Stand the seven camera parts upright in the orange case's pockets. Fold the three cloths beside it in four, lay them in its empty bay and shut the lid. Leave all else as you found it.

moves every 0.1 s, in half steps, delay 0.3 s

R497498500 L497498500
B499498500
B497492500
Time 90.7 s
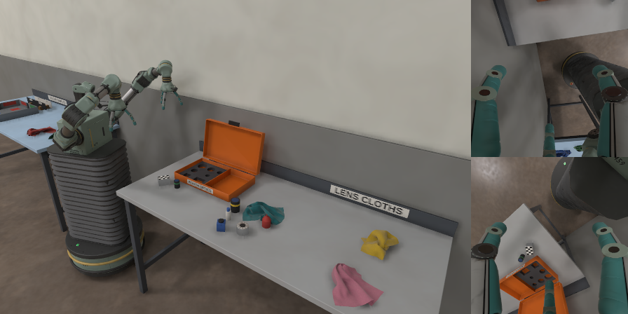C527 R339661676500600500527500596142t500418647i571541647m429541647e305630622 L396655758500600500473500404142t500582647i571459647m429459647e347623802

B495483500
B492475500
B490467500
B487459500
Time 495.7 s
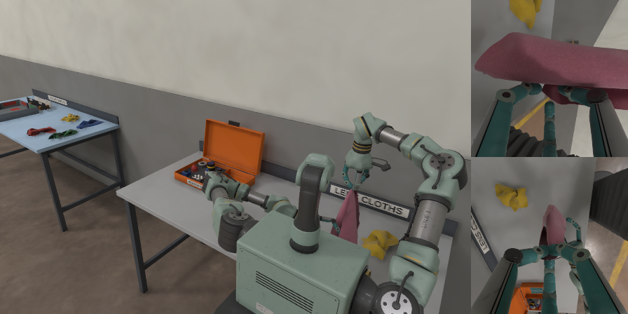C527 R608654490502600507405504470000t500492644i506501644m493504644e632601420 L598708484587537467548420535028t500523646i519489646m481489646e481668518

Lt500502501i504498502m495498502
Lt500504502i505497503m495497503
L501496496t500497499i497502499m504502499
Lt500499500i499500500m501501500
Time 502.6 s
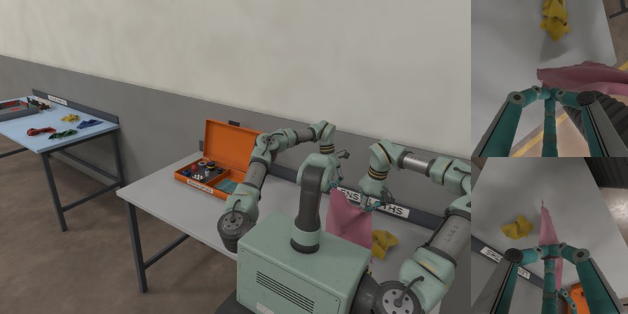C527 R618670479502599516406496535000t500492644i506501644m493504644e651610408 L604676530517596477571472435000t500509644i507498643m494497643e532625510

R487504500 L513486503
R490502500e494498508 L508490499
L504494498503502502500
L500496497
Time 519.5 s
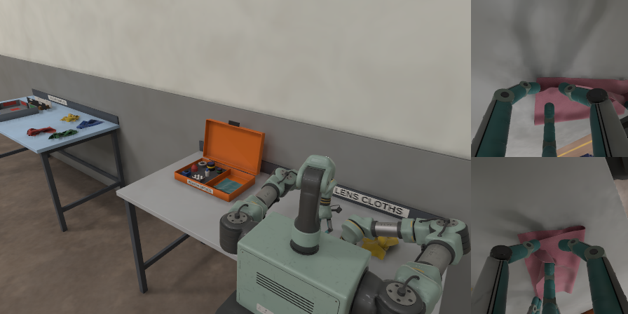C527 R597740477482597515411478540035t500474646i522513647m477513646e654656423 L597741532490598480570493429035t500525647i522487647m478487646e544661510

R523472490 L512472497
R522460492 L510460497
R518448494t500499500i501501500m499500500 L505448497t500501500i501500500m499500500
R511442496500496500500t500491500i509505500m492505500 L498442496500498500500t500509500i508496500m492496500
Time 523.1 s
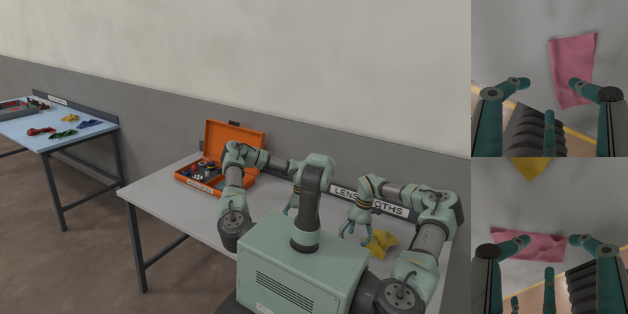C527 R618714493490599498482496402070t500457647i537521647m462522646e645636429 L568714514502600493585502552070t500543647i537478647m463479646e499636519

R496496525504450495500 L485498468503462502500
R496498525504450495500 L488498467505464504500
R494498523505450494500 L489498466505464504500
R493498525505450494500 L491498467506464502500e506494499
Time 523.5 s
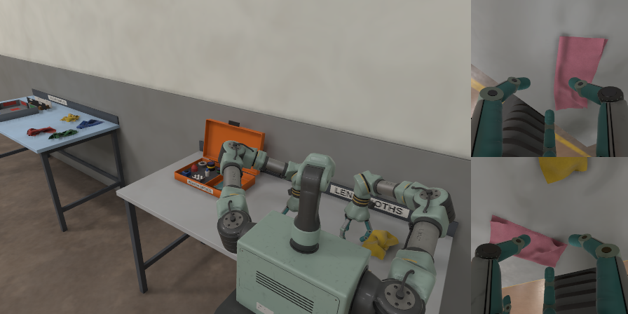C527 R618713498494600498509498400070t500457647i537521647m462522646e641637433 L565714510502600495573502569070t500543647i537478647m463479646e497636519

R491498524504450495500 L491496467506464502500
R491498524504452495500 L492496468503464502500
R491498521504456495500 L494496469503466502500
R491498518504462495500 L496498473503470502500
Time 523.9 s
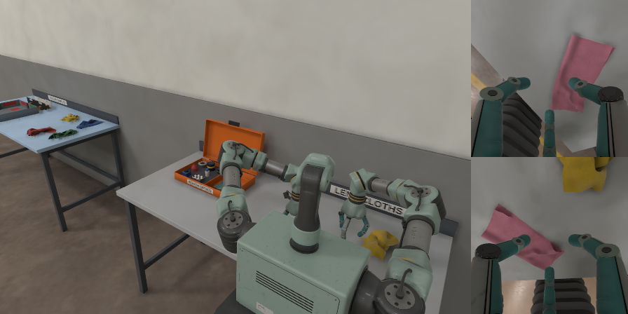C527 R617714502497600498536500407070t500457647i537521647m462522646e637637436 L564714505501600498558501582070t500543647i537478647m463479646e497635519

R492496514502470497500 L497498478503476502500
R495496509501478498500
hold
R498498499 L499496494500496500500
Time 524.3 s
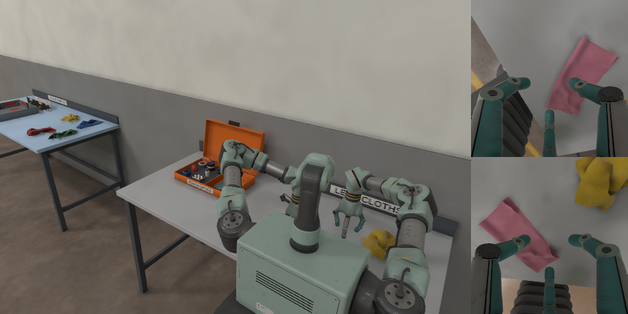C527 R615714506500600500555500417070t500457647i537521647m462522646e633637439 L563714501500600500543500590070t500543647i537478647m463479646e498635519

hold
hold
hold
hold
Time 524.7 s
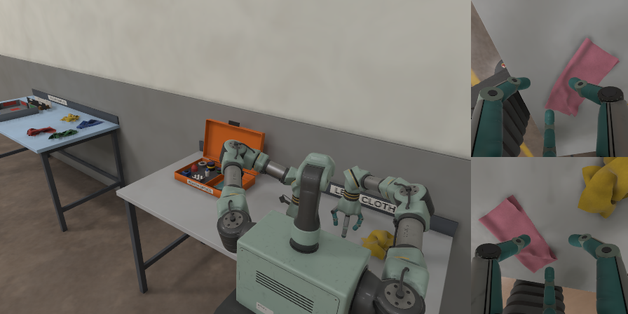C527 R615714507500600500560500420070t500457647i537521647m462522646e632638440 L563714500500600500540500592070t500543647i537478647m463479646e498635519

hold
L502498497
R502498494
hold
L502498497
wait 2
Rt500499500i501501500 Lt500501500i501500500m499499500
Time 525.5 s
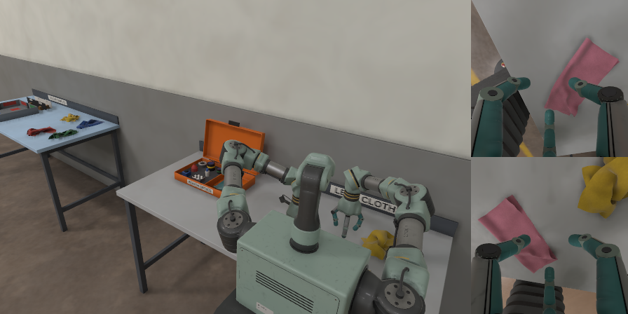C527 R615714506500600500560500420070t500457647i537521647m462522646e632638440 L563714500500600500540500592070t500543647i537478647m463479646e498635519

R495504496t500498500i502501500m499501500 L502506497t500502500i502499500m498499500
R491514495 L505516497
R484534495 L511536496500498500500
R475554493m499500500 L518554494501496498500
R467576494502498501500 L525576494501494498500
R462588493 L529590492501494498500
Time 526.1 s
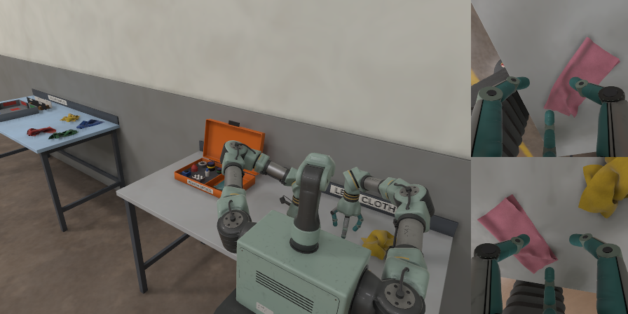C527 R614716506500600500560500420073t500456646i539522647m462522646e632639440 L564716500500600500539500592073t500545647i539478647m461478646e500637519

R463588491502498501500 L526588493501494498500
R468578492 L521578493501494498500
R478566493500498500500 L514564496
R487556494 L508556496
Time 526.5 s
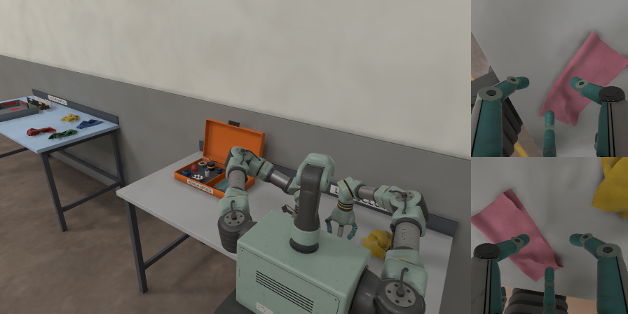C527 R610727506499600500560500420073t500455646i539522647m461522646e631644441 L567727500500600500537500593074t500545647i539477647m461478646e504643520

R494548495 L504548495
R497542498 L502542497
R500534497 L501532496
R500526497 L500526497
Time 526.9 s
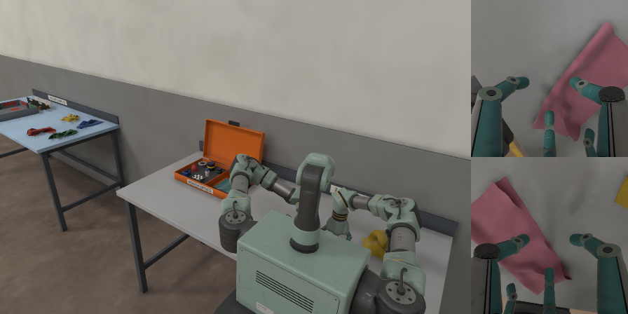C527 R606739505499600500561500421073t500455646i539522647m461522646e629653443 L570739500501600500535499594074t500545647i539477647m461478646e509652521

R500520497 L500520497e510510500
R500516497 L500516497
hold
L500504497
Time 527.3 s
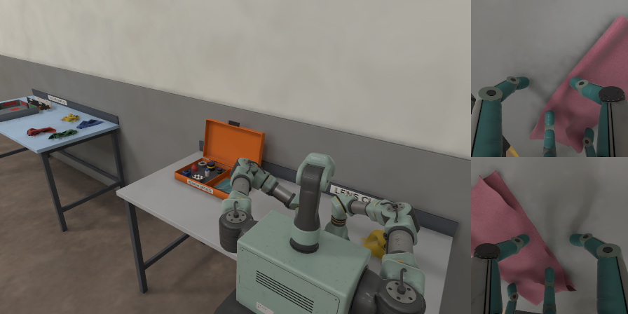C527 R606743505499600500561500421073t500455646i539522647m461522646e628657444 L570744500501600501535499594074t500545647i539477647m461478646e509655521

hold
hold
L501504498t500497500i496502500m504502500
Lt500491498i489506498m511506498
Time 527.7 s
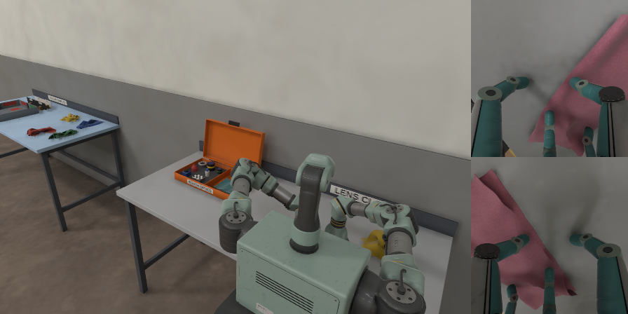C527 R606745505499600500561500421073t500455646i539522647m461522646e628658444 L570745500501600500535499594074t500545647i539478646m461478646e510655521

L504504498t500484497i481511496m519511496
Rm499501501 Lt500482496i477513494m521512494
L502502497t500484496i481511494m518510494
L502500497t500490499i490506498m510506498
Lt500496501i498501502m502501502
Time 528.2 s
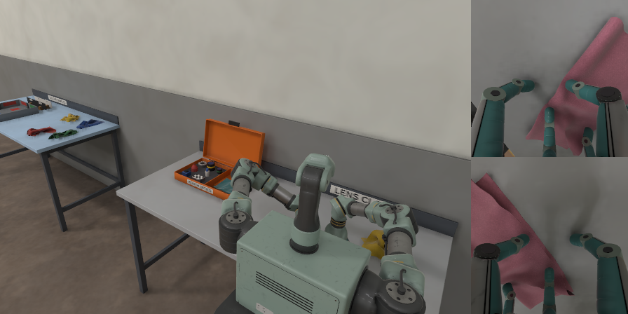C527 R606745505499600500561500421074t500455646i539523647m461522646e628658444 L570746500501600501535499594041t500531644i523487643m477487643e511656521

Rm501500500 L505498497i503498503m498499503
R499500494t500506499i493496499m507496499 Lt500503502i506497503m495497503
R498500496t500512498i485492497m515492497 L505500497t500506502i508495503m492495503
R498500496t500518496i478487494m522487494 L504500498t500508503i509495503m490494504
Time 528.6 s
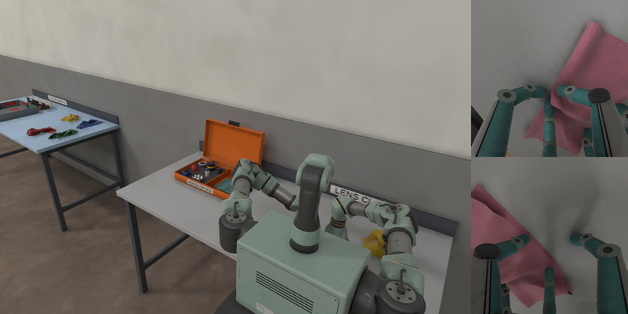C527 R606745505499600499561500421074t500455646i539522647m461522647e628658444 L571746500501600501535499594021t500522643i515492642m485492642e511656521

R497500498t500517496i480488493m521488493 L504500498t500506503i505497503m494497503
R495498496t500512498i487493497m513493497 L503502500t500505502i503498502m497498502
R495498496t500505500i496498500m504497500 L503504500t500499500i496502499m504502499
R495498496t500499502i503502503m497502503 L503504500t500492498i489506496m511507496
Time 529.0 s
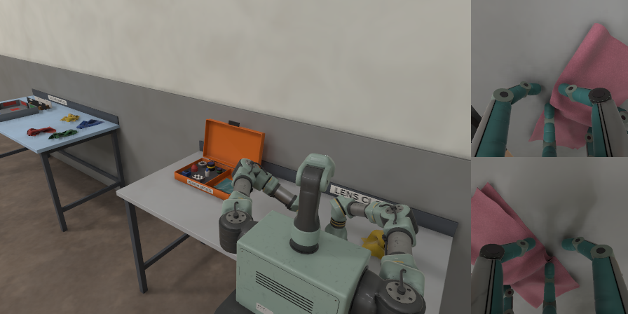C527 R606745505499600500561500421033t500472643i520511642m481511642e628659444 L572745500501600501535499594036t500526645i522487645m478487645e512656521

Rt500493503i509505504m491505504 L504504498t500486495i482511492m517511492
R495498496t500491504i512507505m488507505 L504504498t500487495i483510492m516510492
Rt500494503i508504504m492505504 Lt500490496i488507494m512507494
Rt500495502i504502502m495503502 L504498498t500494499i493504498m507504498
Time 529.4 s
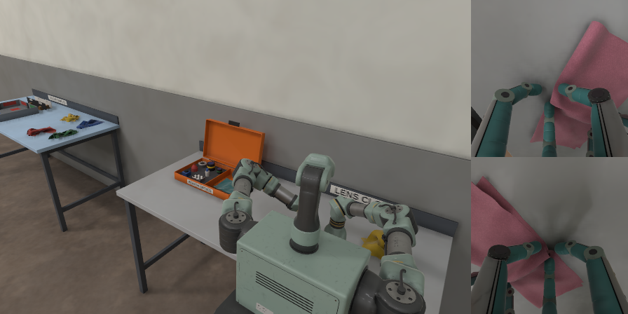C527 R605746505499600500561500421028t500475644i518511643m482510643e628659444 L572746500501600501535499594018t500520643i514492642m487492642e512656521

R497500495t500500501i499499500m499500501 Lt500495500
R497502495t500504499i493496498m505497499 L505498497t500495499i494502498m507503498
R494502495t500510497i487492495m512493496 Lt500493498i492503496m509504496
R497502495t500513495i484491493m516491493 Lt500494499i494503498m507504498
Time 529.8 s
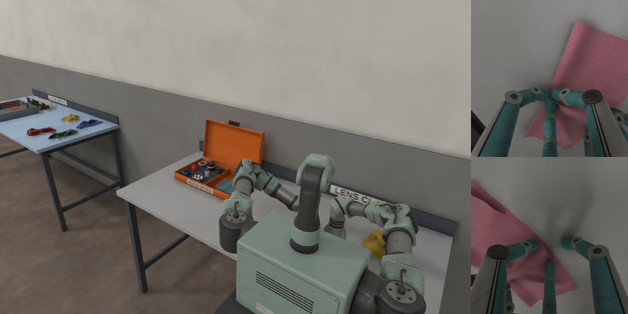C527 R605745505499600500561500421042t500471646i526515647m476514646e628658444 L573746500501600501535499594001t500512641i506498639m493497640e512656520

Rt500508498i490494496m510494496 Lt500497500i496501500m504502499
Rt500502500i498499500m502498500 Lt500499501i499500501m502501501
Rt500498502i503502503m497502503 L501500498t500501501i500499501m500501501
Rt500498502i505503503m496502503 Lt500502502i502498502m498500502
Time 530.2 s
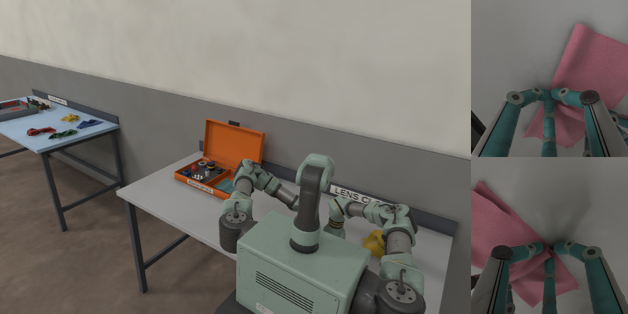C527 R604746505499600500561500421015t500482643i513507641m488507642e627658444 L573746500501600501535499594000t500511643i505498641m494496641e513656520

Rt500498502i504503503m496502503 Lt500503502i502498502m498500502
R500498497t500497502i503502502m497502502 Li503498502m497499501
Ri502501502m497502502 Lt500504502m497499501
L500502497
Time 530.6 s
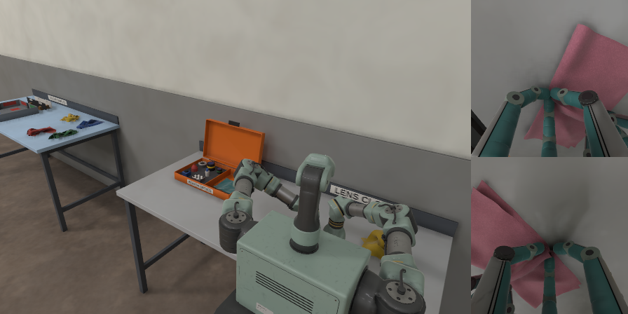C527 R604745505499600500561500421019t500482644i515509644m486508644e627658444 L573746500501600501535499594003t500511643i508496644m492495644e513656520

Lt500504502i502498501m498499501
Ri501500500
Rt500498501m498501501
R498500496t500497501i502501500m496502501 L501502498t500504503i503498502m497499502
Ri502502501 Lt500504502i501499501m498499501
R495500496 L504502498t500498499i494504497m506504497
R495502496t500499501i499500500m500500501 Lt500491496i486508492m514508492
R495502496t500505498i491495496m508495497 L504502498t500489494i483510489m516510489
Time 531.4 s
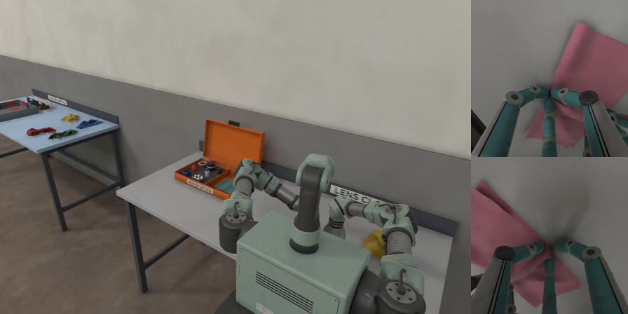C527 R604745505499600500561500421025t500480645i518510646m483510645e627658444 L573745500501600501535499594007t500512644i510494645m490494645e513656520

R494502495t500511496i484490492m515491493 Li487507491
Rt500514494i482489490m518489490 L504500498t500490495m513509491
R495498496
R495498496t500508497i491495496
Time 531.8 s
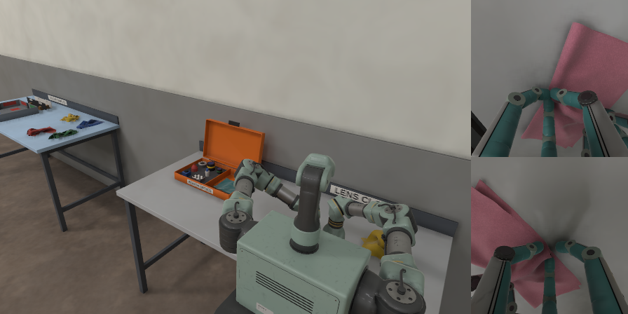C527 R603746505499600500561500421012t500484644i512507643m489506643e627658444 L574746500501600501535499594000t500509643i505497643m494495643e514656520

Rt500508497m508494495
R495498496
R495498496t500509496i490495495
R495498496t500510496i490495494m509493494
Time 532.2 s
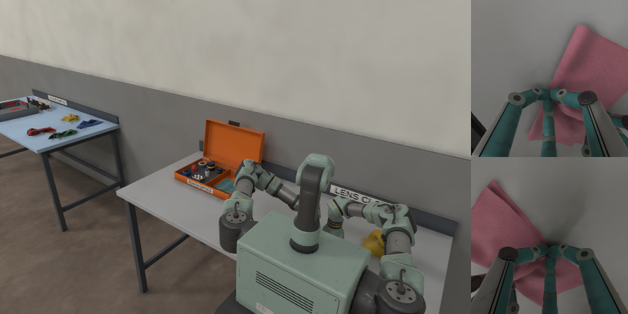C527 R603746505499600500561500421001t500488643i506503641m496504640e627658444 L574746500501600501535499594000t500509643i505497643m494495643e514656520

R495498496
R497498495i489494494m510493494
R497498495t500510495
Rm510492493
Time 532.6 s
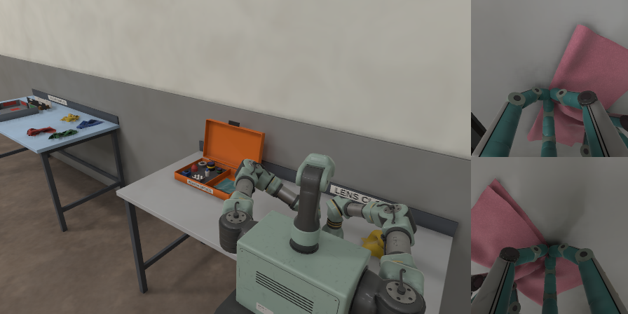C527 R602746505499600500561500421001t500488644i506503642m495505641e627658445 L575746500501600501535499594000t500509643i505497643m494495643e514656520

Rt500511495i488494493m510492493
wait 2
Ri488493492m511491493
Rt500512494
hold
Ri487493492m511491492
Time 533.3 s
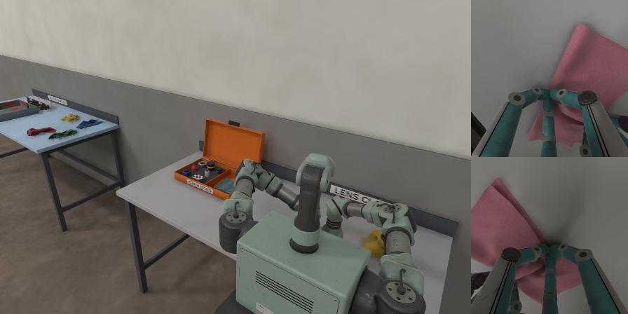C527 R601745505499600500561500421001t500489645i506503643m496505642e627658445 L575746500501600501535499594000t500509643i505497643m494495643e514656520

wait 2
R500492497m512491492 L500494497
R500484497500500503500 L500486497500500497500
R500476497 L500476497
R501468496499500504500t500513493 L500468497501500496500i487508491
R501464496 L500464497
R501464496499500504500 L500464497501500496500
R500464497 L500464497
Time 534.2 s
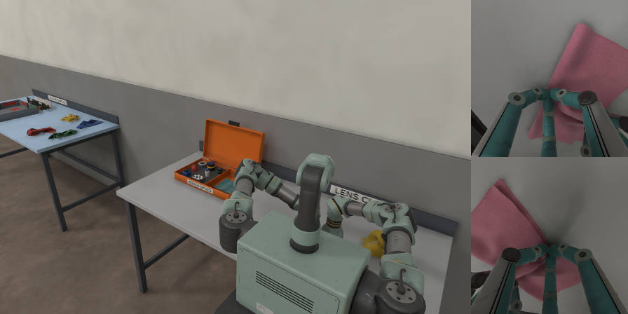C527 R601744505498600500561501421001t500488645i506503643m496504643e627657444 L575745500502600500535499594000t500509643i505497643m494495643e513655520

R500464497499500504500 L500464497
R500464497 L500464497500500497500
R499464494499500504500 L500464497501500496500
R499466494 L500466497
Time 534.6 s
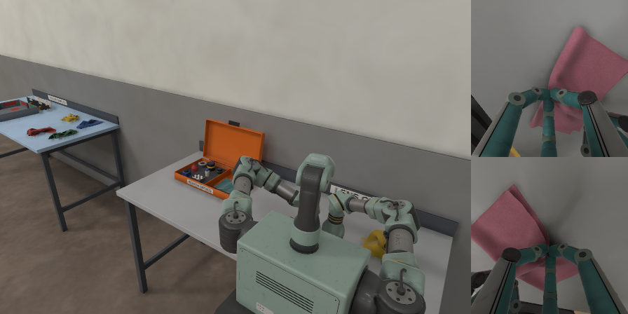C527 R601738505496600499561502421001t500488645i506503643m496505643e628653444 L575739500504600501535498594000t500509643i505497643m494495643e511652521

R500470497500500503500 L500470497501500496500
R500478497500500503500 L501478496
hold
L500494497
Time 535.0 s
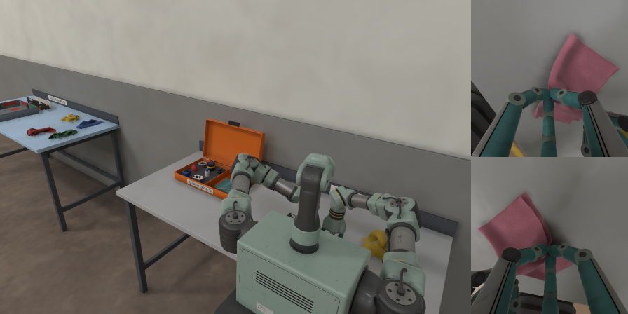C527 R601733504494600499561502421001t500488645i506503643m496505643e629650443 L575734500506600501535497594000t500509643i505497643m494495643e509649521

hold
hold
R501488496 L500488497
R501476496502500501500 L500476497
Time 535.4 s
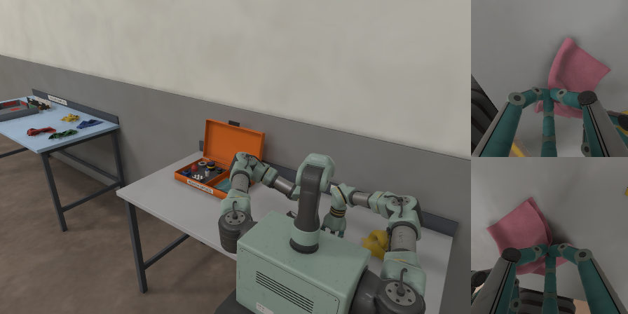C527 R601732505493600499561503421001t500488645i506503643m496505643e630650443 L575732500507600501535497594000t500509643i505497643m494495643e508648521

R502460497 L500460497501500498500
R502448497500500503500 L501448498
R501440498 L501440498
R501436498 L501436498501500498500
R501436498499500502500 L502434497
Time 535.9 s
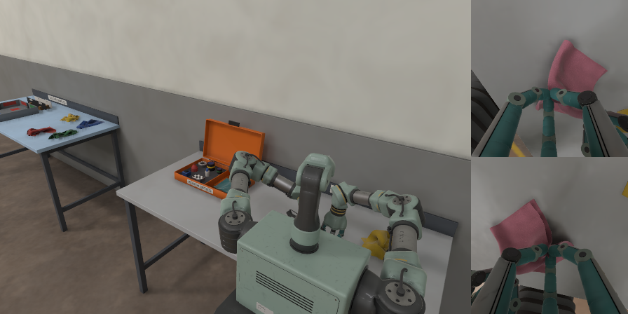C527 R601728505493600499561504421001t500488645i506503643m496505643e631647442 L575729500507600501535496594000t500509643i505497643m494495643e507646520

R506434499500500503500 L504436498500500497500
R511438499 L510438500
R519440502500502503500 L516442505501502498500e502466494
R526446500503510502500 L524448512505510497500e512464492
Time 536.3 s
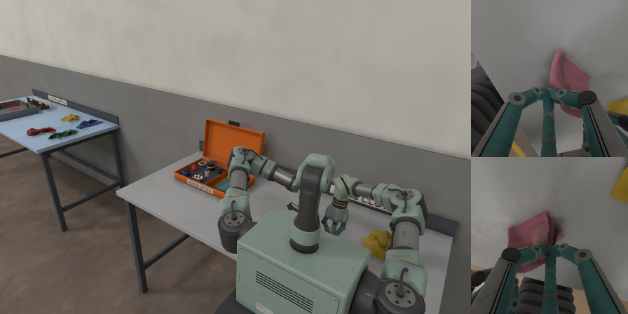C527 R601719505492600499561504421001t500488645i506503643m496505643e630641441 L575719501508600502535495594000t500509643i505497643m494495643e506640520

R534452499507520501500 L532454518508520496500
R548458497511532499500 L544460528512532494500
R561460497515538497500 L558464536514540496500
R571462498517544495500 L572466542517544495500
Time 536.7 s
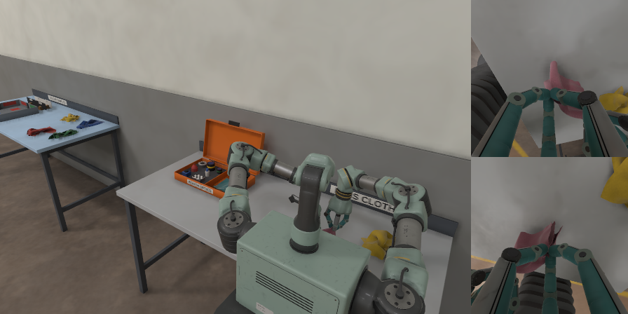C527 R604710506490600500559505419001t500488645i506503643m496505643e632636439 L577711502510599503537494593000t500509643i505497643m494495643e506635519

R575464499518546497500 L579468545519546495500
R578466501518546497500 L585468547519546495500
R577468503518546497500 L585468547519546495500
R574468503517546495500 L587468549519546495500
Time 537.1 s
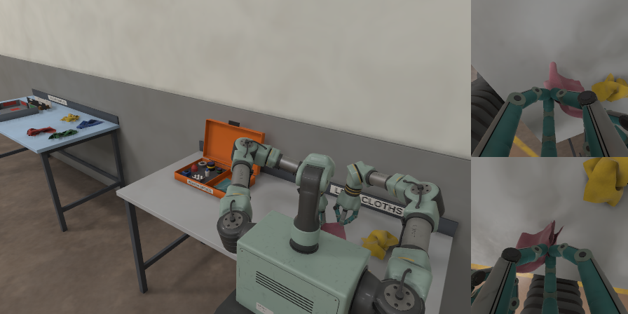C527 R613704506493599509541511410001t500488645i506503643m496504643e639632433 L586705508513599507555487583000t500509643i505497643m494495644e512631517

R574468503518548494500i486493491 L588466547518546494500
R572468503518548494500 L591466547518546494500
R569470504518546494500 L589466546518546494500
R562474503517540495500 L581470539517542495500
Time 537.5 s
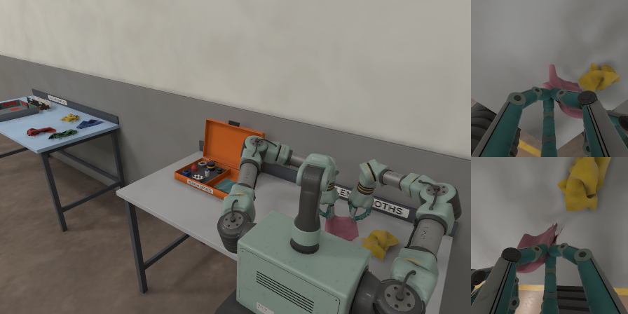C527 R626700507498598519518519404000t500488645i507503643m496504643e645630428 L600701516518597513573478565000t500510643i505497643m494495643e521629515

R553476504515536497500 L571474533515536497500
R539482503511526499500 L552478524512528497500
R527486501507520498500 L536484519508520496500
hold
